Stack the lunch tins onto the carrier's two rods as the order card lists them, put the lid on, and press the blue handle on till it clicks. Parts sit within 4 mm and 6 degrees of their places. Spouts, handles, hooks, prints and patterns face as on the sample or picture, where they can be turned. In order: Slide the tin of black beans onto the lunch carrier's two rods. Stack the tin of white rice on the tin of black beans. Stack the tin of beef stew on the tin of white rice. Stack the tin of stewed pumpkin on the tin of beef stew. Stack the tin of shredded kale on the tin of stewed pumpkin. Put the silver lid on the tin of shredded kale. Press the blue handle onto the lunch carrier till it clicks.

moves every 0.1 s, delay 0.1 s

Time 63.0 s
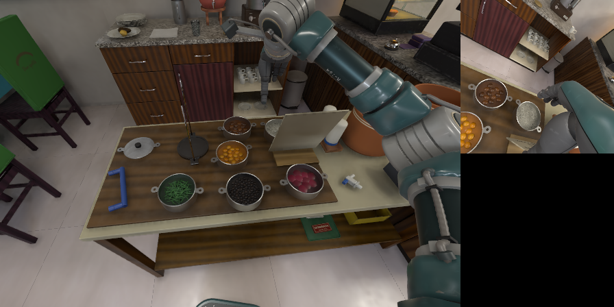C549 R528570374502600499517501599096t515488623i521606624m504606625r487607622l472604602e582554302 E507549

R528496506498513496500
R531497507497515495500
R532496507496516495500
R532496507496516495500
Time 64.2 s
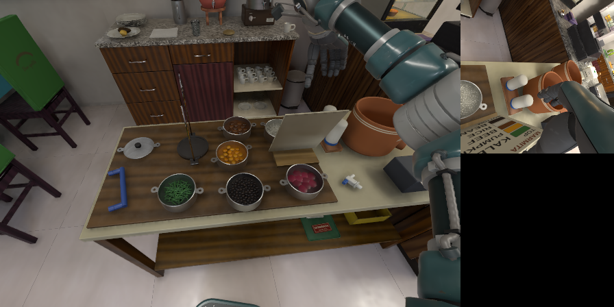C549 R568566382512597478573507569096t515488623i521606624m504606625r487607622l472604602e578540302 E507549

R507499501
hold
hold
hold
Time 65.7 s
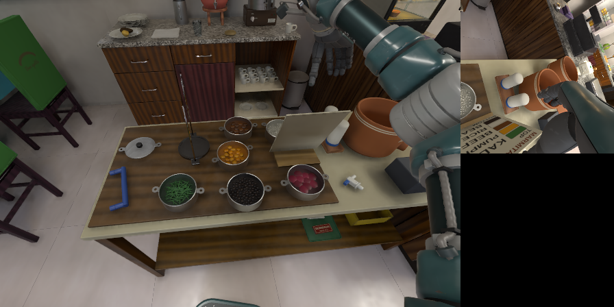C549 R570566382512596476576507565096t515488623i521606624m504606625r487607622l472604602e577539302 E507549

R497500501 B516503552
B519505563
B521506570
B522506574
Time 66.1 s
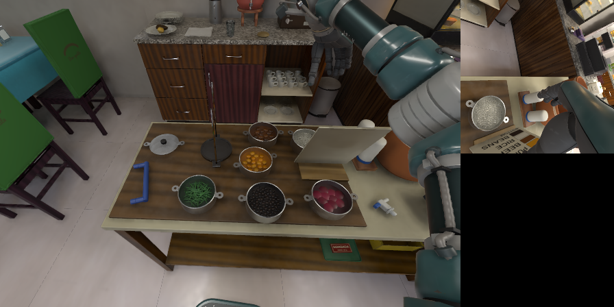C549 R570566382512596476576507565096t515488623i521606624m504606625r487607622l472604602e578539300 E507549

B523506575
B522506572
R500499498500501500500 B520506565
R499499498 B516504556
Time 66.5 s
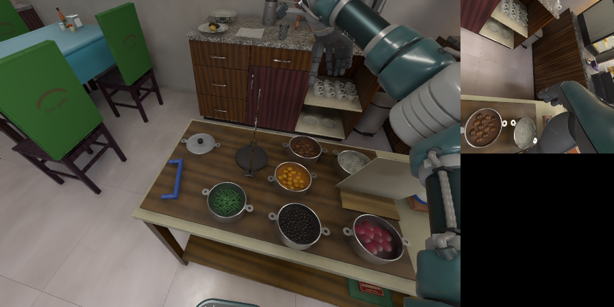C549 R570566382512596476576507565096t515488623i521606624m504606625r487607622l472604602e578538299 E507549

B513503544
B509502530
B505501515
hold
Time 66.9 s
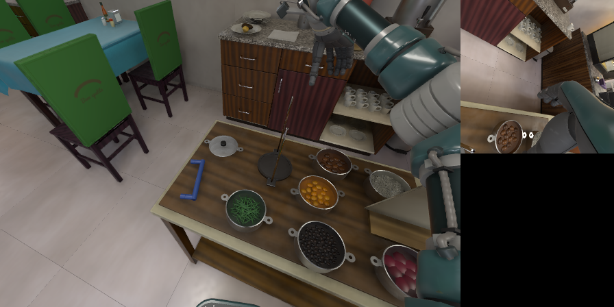C549 R570566382512596476576507564096t515488623i521606624m504606625r487607622l472604602e577538301 E507549

hold
hold
hold
hold
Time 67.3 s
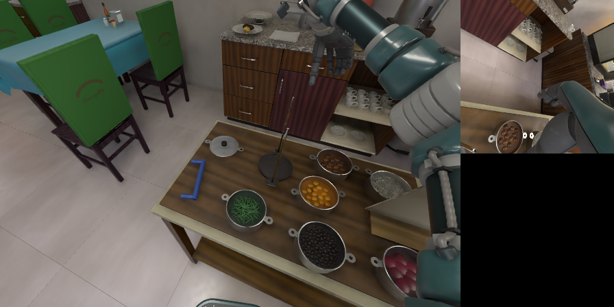C549 R570566382512596476576507564096t515488623i521606624m504606625r487607622l472604602e576538303 E507549

hold
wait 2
Ri500501500
Rt500495498i500506497m500503498r500501500
Rt497487494i500514493m500510495r500506497l500503498
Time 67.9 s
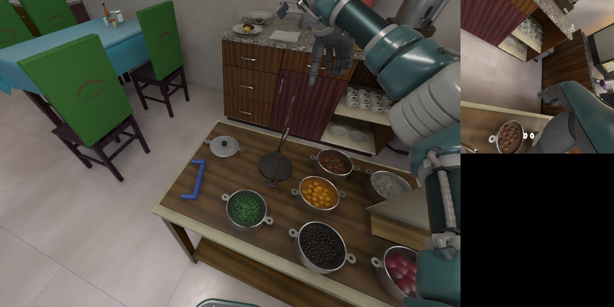C549 R570566382512596476576507564096t515488623i521606624m504606625r487607622l472604602e576538303 E507549

Rt500481488i500520487m500514491r500511493l500507495
Rt501481486i500521486m500520486r500519487l498515488
Rt499488489i500513489r500514489l498516486
Rt498494494i500507493m500510492
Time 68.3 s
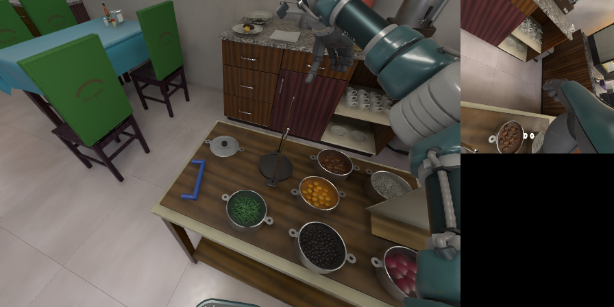C549 R570566382512596476576507564096t515467610i521626612m504624614r487622612l471614595e576538303 E507549

Rt500498497r500507494
Rt501499499i500501498l499504495
R498500497500501500500t502503503i500496503m500496503r500500501l501500500
R498503492500504499500t501504503i500495503m500497501
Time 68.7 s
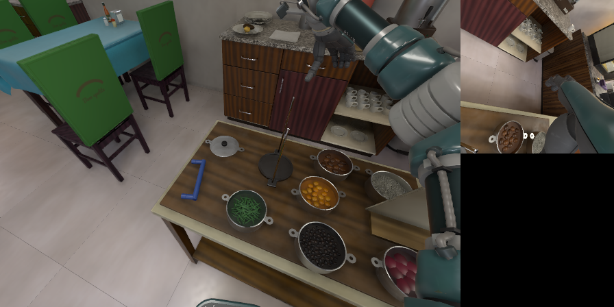C549 R570566382512596476576507564096t514464607i521630607m504631609r487630605l470623586e576538303 E507549

R499507486500508499500t501500500i500499501m500499501r500499501l500499501e507501496
R499510480500511499500t500502501i500498501m500499500r500499501e510499495
R499512475500514499500t500511507i500494504m500496502e511498495
R497515471500517498500t500501502i500499501m500498502e512496492
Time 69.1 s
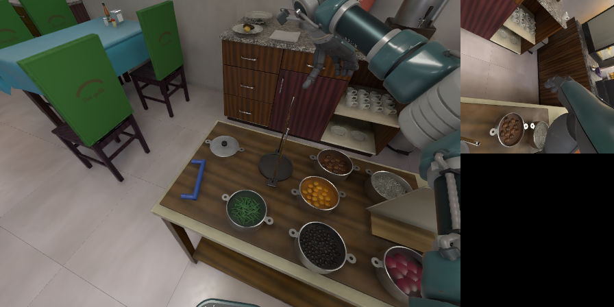C549 R570569376510596475584506554096t515467609i521626610m504628610r487628608l470621589e579538301 E507549

R497516469500518498500t500506504i500497502m500498501e511489491
R498516469500518499500t500495497i500503498m500501500l500502498e509482491
R498516468500518499500e508480490
R498516468499519498500e504482492
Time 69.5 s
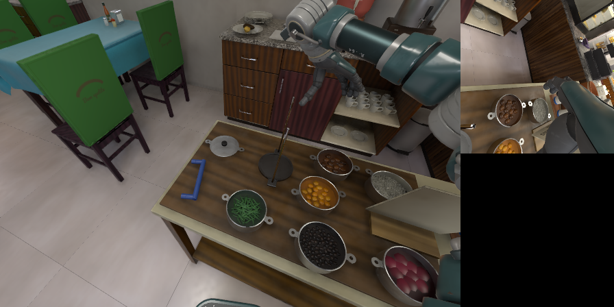C549 R569576364505596473595503531096t515470612i521624611m504625612r487627608l470621588e584534297 E507549

R498516468499519498500e503485493
R498516469499519499500e503488494
R498516469499518499500e504491494
R498516469499518499500e504494495
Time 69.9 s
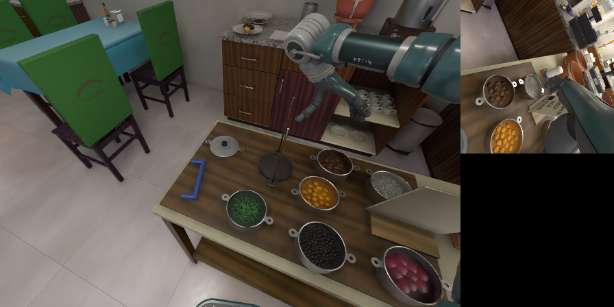C549 R568584351500596472600501505096t515468610i521626610m504626612r487627608l470622587e587527294 E507549

R498516469499518499500e505496495
R498516469498518499500e505496495
R498516469498518499500e503493495
R498516469499518498500e501489494
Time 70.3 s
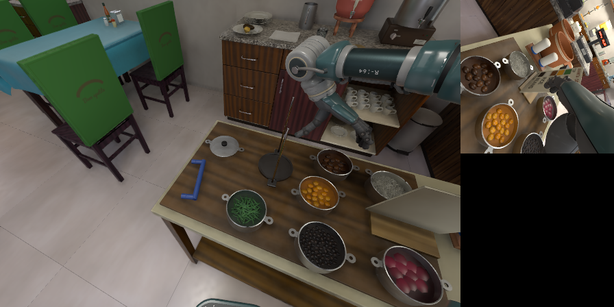C549 R568591338495596471598499479096t515468610i521626610m504626612r487627608l470622587e589525291 E507549

R498516469499518498500e504495494
R498516469498518499500e510504494
R498516469498518500500e513507493
R498516469498518499500
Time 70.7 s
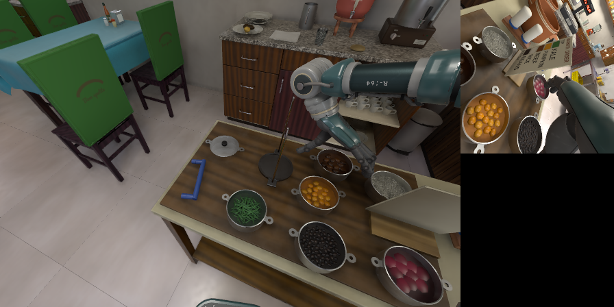C549 R567598325489595472589497454096t515468610i521626610m504626612r487627608l470622587e592522288 E507549

R498516469498518499500
R498517469498518500500
R498516469498518500500e520516488
R499516468498518499500e520515486
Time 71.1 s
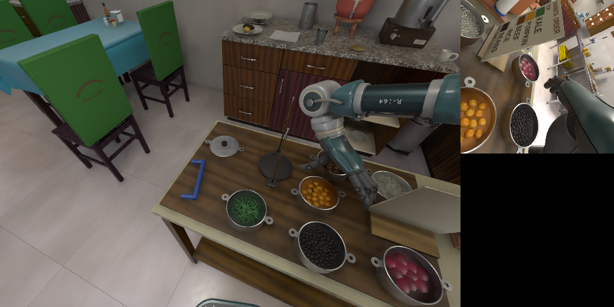C549 R566605313483595473574495433096t515468610i521626610m504626612r487627608l470622587e598526284 E507549

R499516468498518499500e518512485
R498516469498518500500
R498517470498518500500
R498519473498518500500
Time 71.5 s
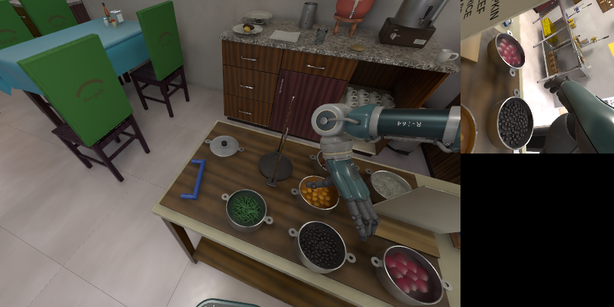C549 R566612300477594477554492416096t515468610i521626610m504626612r487627608l470622587e606531278 E507549

R498521476498518500500e518521483
R499523481498518501500e520529480
R499525485498517501500e518531481
R500524490499515500500e512524486
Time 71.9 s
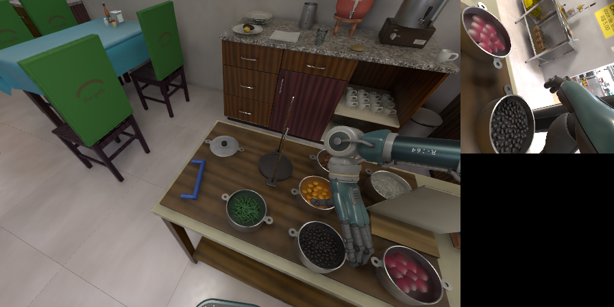C549 R565621291471594481530490405096t515468610i521626610m504626612r487627608l470622587e613539271 E507549

R499521494499513500500e508519490
R499516497499509500500e506516492
R499512499500506500500e503511496
R499505500500503500500e502506497
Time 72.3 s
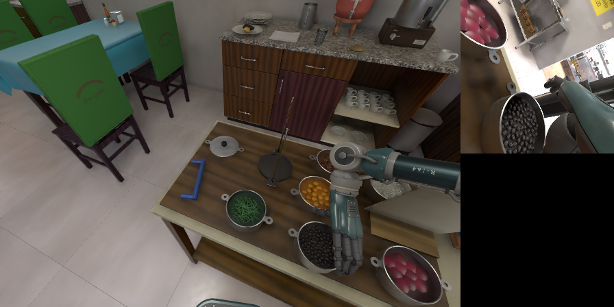C549 R565630289468593484514488402096t515468610i521626610m504626612r487627608l470622587e617548266 E507549

R499501499e501503498
Re501502498
hold
hold
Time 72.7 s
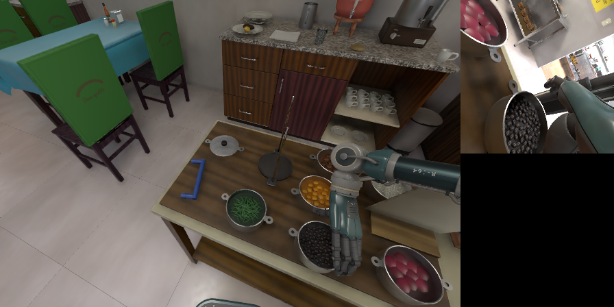C549 R565630289468593485512488401096t515468610i521626610m504626612r487627608l470622587e617549266 E507549

R495503498500499500500
R492508497
R493513497500499500500
R497515498
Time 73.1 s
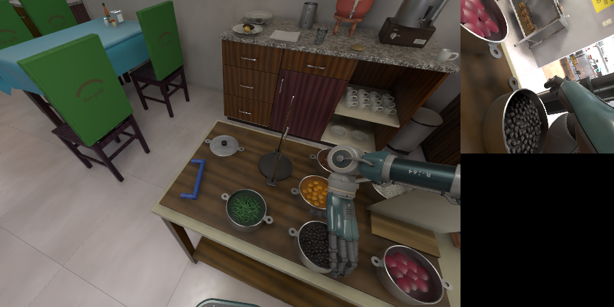C549 R563632288468593485513488402096t515468610i521626610m504626612r487627608l470622587e616550267 E507549

R499515499
R499512500
R499507500
hold
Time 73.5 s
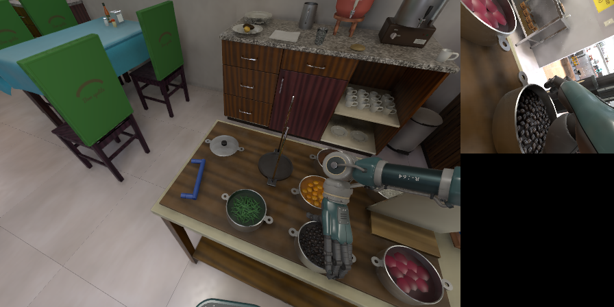C549 R563638289467593484513488402096t515467610i521626610m504626612r487627608l470622587e615553269 E507549

hold
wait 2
R499500499i500496504m500496504r500494504l501495505
R499501499
Ri500495504m500495504r500494504
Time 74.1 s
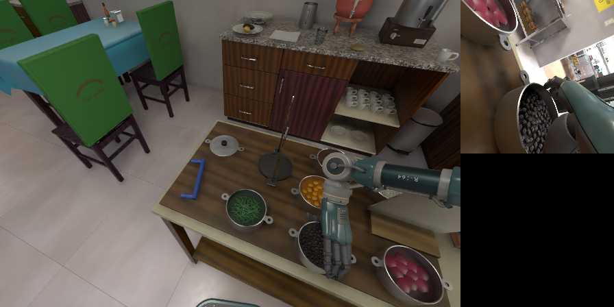C549 R563638288467593485513488402096t515467610i521624612m504624614r487624610l471620590e615553269 E507549

Ri500493505m500495504r500495504l501497503
Ri500498501m500495504r500496503l501497503
Rm500495504r500496503l500496503
Rt500501501i500496502m500499500r500495504l500495504
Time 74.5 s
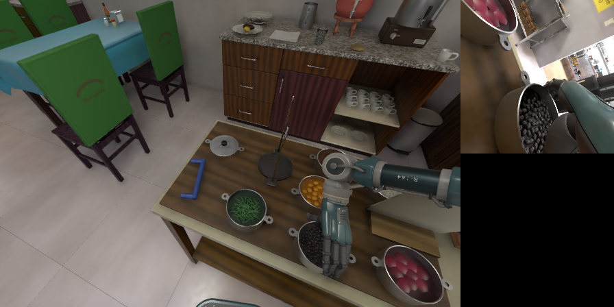C549 R563638288468593484513488402096t515466609i521621615m504619618r488618615l472615594e615553269 E507549

Rt500512507i500489505m500496500l500496503
Rt501525513i500482508m500492501r500497502
Rt501534514i500477508m500488502
Rm500489502
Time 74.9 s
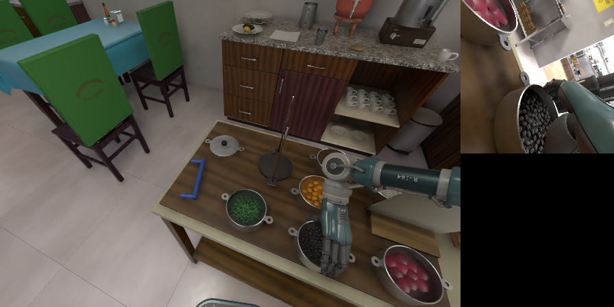C549 R563638288468593484513488402096t515475615i520618617m504617618r488614618l472611597e615553269 E507549

Rt502532509i500474508m500484504r500495502l500496503
hold
Ri500473508m500484504r500493502
Rr500494502
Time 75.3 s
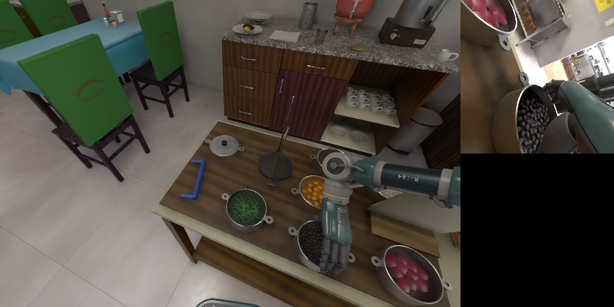C549 R563638289468593485514488402096t514481618i521616617m504615620r487611619l472607600e616553269 E507549

hold
R500501500500500501500
R500494500500497501500t501526507
R500485500500493500500
R498472501500489500500e498485503
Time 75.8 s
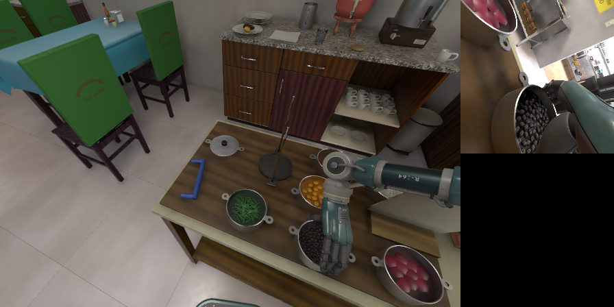C549 R563637289468593484515489402096t517480619i521615618m504614621r487609620l472607600e616553269 E507549

R496462504500486500500t496525506r501495502e495481507
R495456507500483500500e493480509
R495456511500482500500e490481512
R494456515500481500500t495524506i500474507e488480514
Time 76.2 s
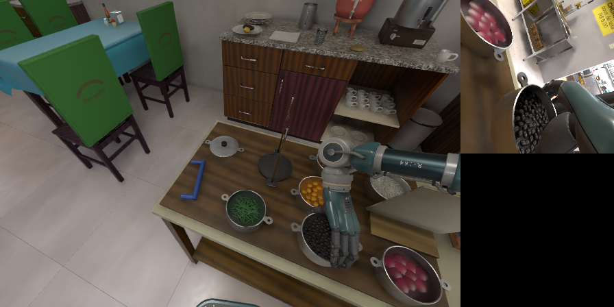C549 R562624290471593478534489407096t518480619i521615618m504613621r488609620l472607600e614547271 E507549

R493457518500481500500e484478517
R491458521500481499500t494523506m500486503r501496501e481478519
R490459524500481499500e476470520
R490460526500481500500e470460519
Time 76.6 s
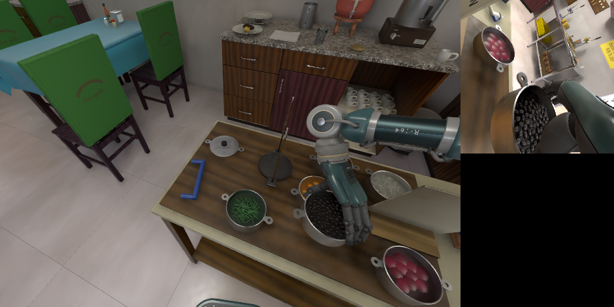C549 R560606297478593471558489420096t517480619i521615618m504613621r488609621l472607600e607537278 E507549

R490461526500481500500t495523506r501494502e469459515
R490461526501482500500e466458511
R490461526501482500500e461454507
R490460526501481499500t496523506i499474507m500485502r500496501e458454503
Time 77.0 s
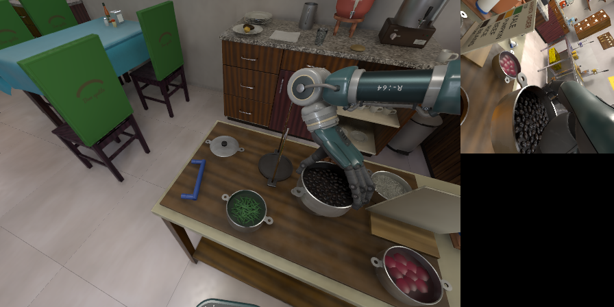C549 R557590308487593466578489438096t515479618i521615619m505613621r488609621l472607600e594520285 E507549

R490461526501481499500e458459500
R490464527500481500500e460467500
R489468529500481500500t497523506r501495501e463476501
R488474531501481500500e467486505
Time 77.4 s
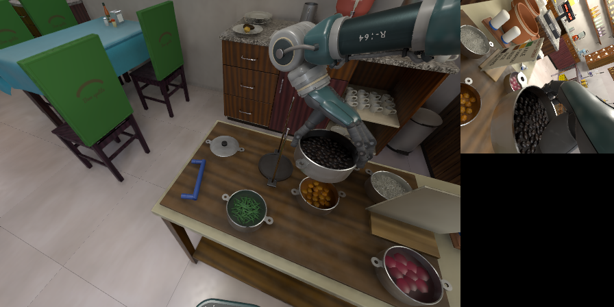C549 R554574320496593464592489462096t515479618i521615619m505613621r488609621l472607600e577503285 E507549

R488480532501481499500i499473507r501493502e472494507
R488486534501481499500
R487492536500481500500
R486499538500481500500
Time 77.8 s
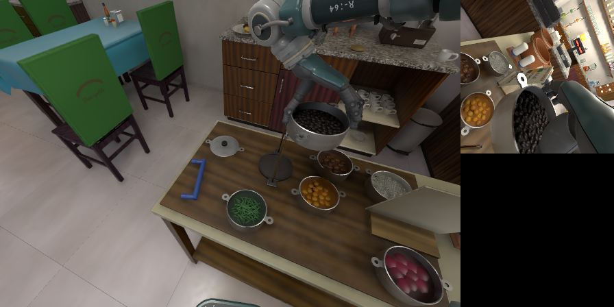C549 R550565334507593465599488488096t515479618i521614619m505613621r488609621l472607600e565499288 E507549

R485503538501481500500
R486507536501483500500
R488508531501486500500
R491508523501489500500
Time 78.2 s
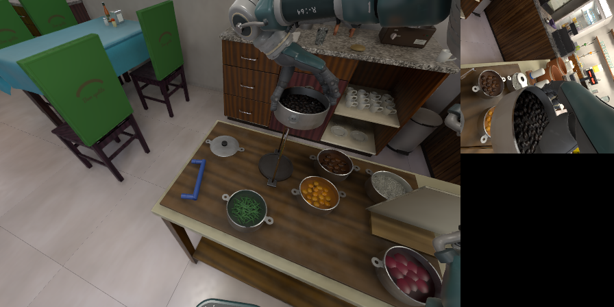C549 R545566350516593467598488514096t515479618i521614619m505613621r488609621l472607600e557504294 E507549

R494505515501492500500
R497502507
hold
Rt498523506i499472507m499485502r501493502
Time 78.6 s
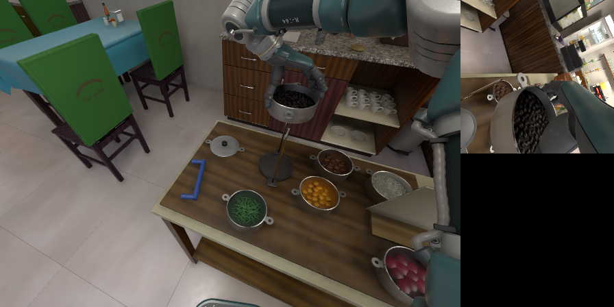C549 R543569358520593470596488525096t515479618i521614619m505613621r488609621l472607600e553507297 E507549

hold
hold
hold
R502506502501499500500
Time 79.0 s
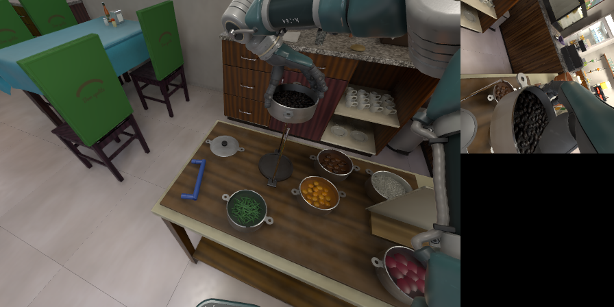C549 R543569358519593470596488525096t517479618i521614619m504613621r488608621l472607600e553507297 E507549

R505514505502497501500
R506520505502497501500
R505521504501497500500
R502518502501498500500e506513507
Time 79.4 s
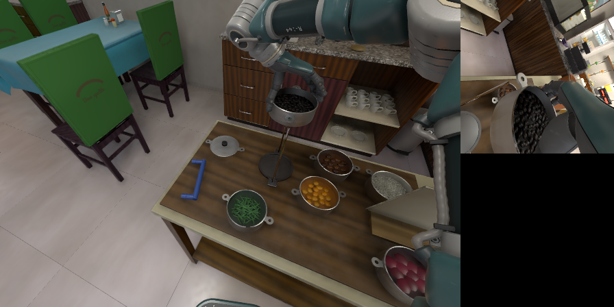C549 R545574360519594472595489528096t517479618i521614619m504613621r488608621l472607600e555509298 E507549

R500514500e506513507
R499510499e504510505
R499507499
R498506499
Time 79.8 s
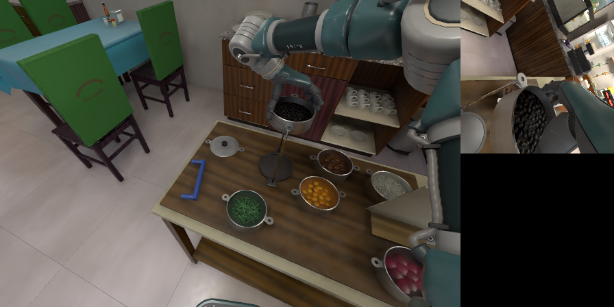C549 R546581360520594473595489529096t517479618i521614619m504613621r488608621l472607600e558514300 E507549

R498505499
hold
R499500499
hold
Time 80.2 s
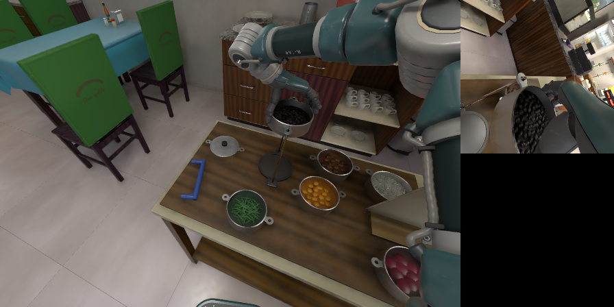C549 R546584361520594473595489529096t517479618i521614619m504613621r488608621l472607600e558515301 E507549

Rt496524506m500485502r501495502
hold
hold
R499498498r501496501
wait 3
R499507499
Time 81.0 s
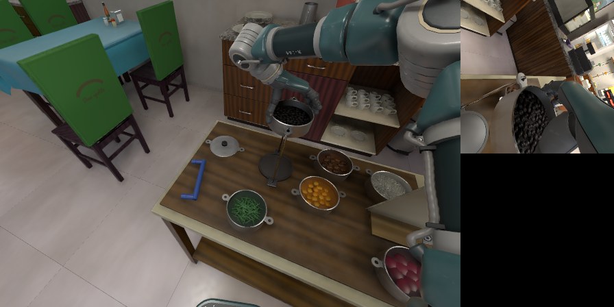C549 R546584360520594473595489529096t516479618i521614619m504613621r488609621l472607600e558515300 E507549

R499517499
R499528499
R499535499e505527511
R499542499e505532512
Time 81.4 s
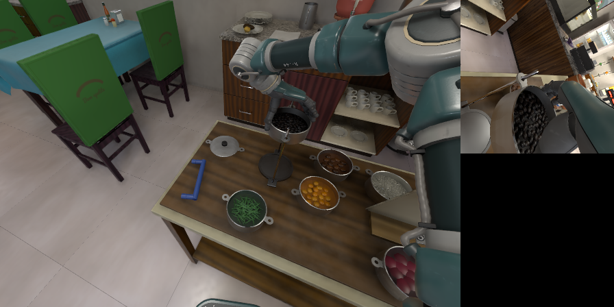C549 R546592360520594473595489529096t516479618i521614619m504613621r488609621l472607600e558518302 E507549

R499547499e501535513
R499548499e501538512
R498548499e500538510
R499547499e498536508
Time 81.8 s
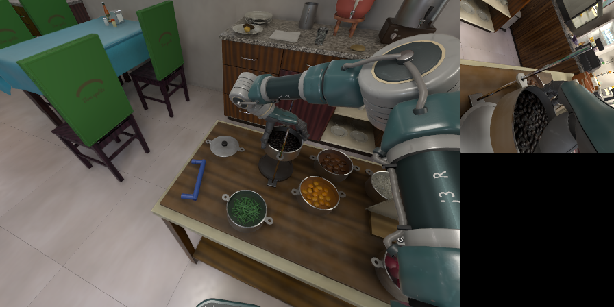C549 R546613360520594473595488529096t516479618i521614619m504613621r488609621l472607600e560532307 E507549

R498545499e498540507
R499539499
R500532498
R499521499
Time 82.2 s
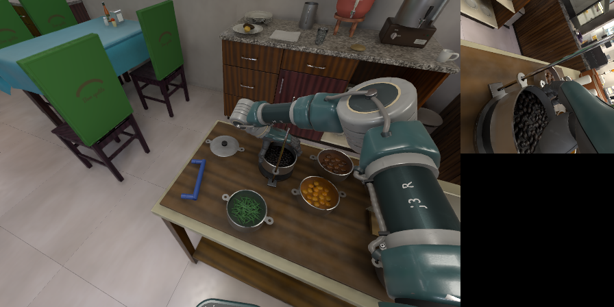C549 R546631360520594473595488529096t516479618i521614619m504613621r488609621l472607600e560547309 E507549

R498514499t495524506i500472507r501497501
R499506499
hold
hold
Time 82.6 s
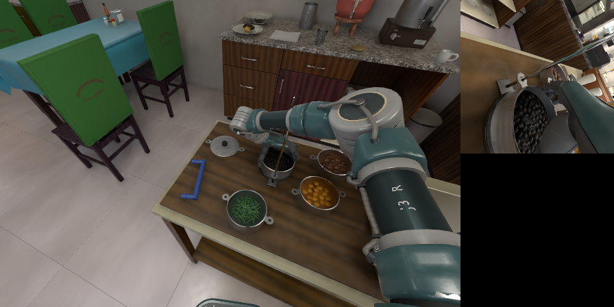C549 R546636361520594474595488529096t515479618i522614619m504613621r488609621l472607600e559551310 E507549

Rt501520506i500479506m500488502r500497501
R499502498t498506502i500493503m500496501r500499500
R499501498t500499500i500501500m500501500r500501500
R499499498t500498499i500501499m500501499r500501499l500502499
R500490498t500498498i500500499m500501498r500501499l500503498
R499478498t500498499i500500499m500501498r500502498l500503498
R499464499t500495496i500505496m500506495r500507496l500505496
R499455499t497491494i500510493m500510493r500515489l499510491
